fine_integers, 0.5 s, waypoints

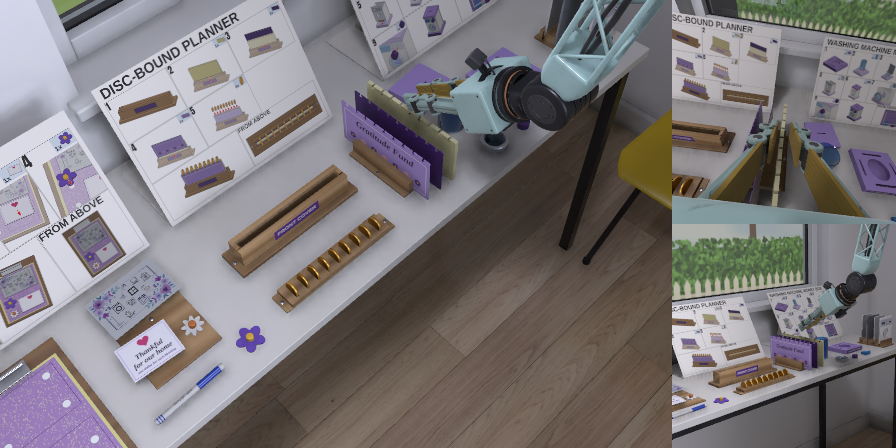R 1052 -91 170, 82 -2 -57, -3 -100 0, 24. Camera 374 698 1186, 46 -37 -80, -69 -72 -6
105201,-9097,16994,27751,-348,14436,2392

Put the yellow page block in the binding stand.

106936,-9058,12821,27734,-319,14428,2392
